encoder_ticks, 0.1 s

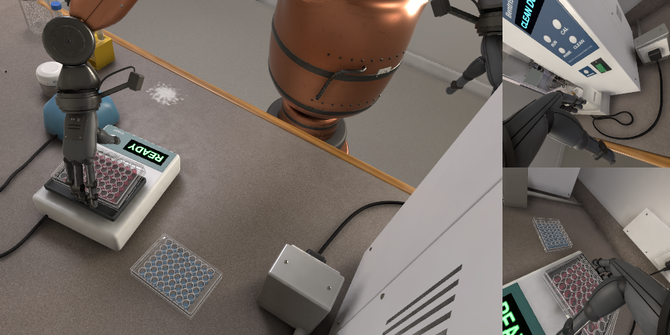R joints 49 60 -18 50 46 42 -60, 453 -640 89, -2 25 -97, 92 -37 -12, 81, tips 11 -24 97, 20 107 95, 1 96 105, -15 93 103. L joints -46 48 -22 94 -49 24 70, 546 -64 267, 0 0 -100, -100 0 0, 81, tips 13 10 103, 18 -89 104, 3 -89 105, -11 -90 102. Torso joints 293. Camera 890 -563 630, -59 25 -77, 24 96 13
2611,2733,1849,2613,2573,2531,1371,81,11,-24,97,20,107,95,1,96,105,-15,93,103,1530,2599,1793,3118,1491,2318,2841,81,13,10,103,18,-89,104,3,-89,105,-11,-90,102,293

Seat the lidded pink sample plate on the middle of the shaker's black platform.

2611,2739,1848,2604,2573,2531,1375,81,11,-24,96,20,108,94,0,105,100,-16,99,98,1532,2602,1796,3114,1493,2321,2838,81,13,10,103,18,-89,104,3,-89,105,-11,-90,102,293
